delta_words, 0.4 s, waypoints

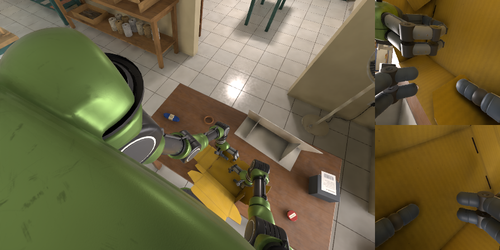R 277 1010 197, -47 83 29, -34 -48 81, 45, tips 0 -31 129, 12 31 131, -12 31 131. L 278 974 285, 55 54 -64, -53 82 24, 46, tips 0 32 129, 12 -31 131, -12 -32 130. Base. Camera 1810, 0 88 48, 100 0 0

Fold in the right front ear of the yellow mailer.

R left 1 down 6 near 1 tipaway 1 open 13t500486504i500500500m500500500 L left 40 up 10 tipaway 15 cw 10 tipright 1 close 1t500500500i500500500m500500500 B500500500
